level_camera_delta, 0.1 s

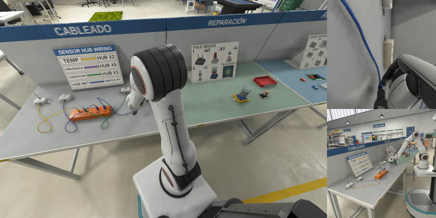R -17 632 634, 75 60 28, -33 -4 94, 0, tips 24 51 154, 26 82 156, 10 62 91, -14 58 82, -31 58 74. Base. Camera 658, 0 77 64, 100 0 0

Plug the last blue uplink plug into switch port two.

R500463500508499505500t501504499i501496498m500501498r500501499l500500499 B500500500
